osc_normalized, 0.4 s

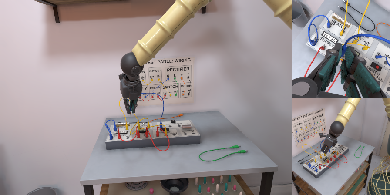R 790 74 204, 41 -22 -89, -48 -88 0, 10. Camera 176 597 499, 66 -68 -30, -73 -68 -6

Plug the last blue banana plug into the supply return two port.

[0.029, 0.110, -0.499, -0.079, -0.124, -0.201, 0.90]
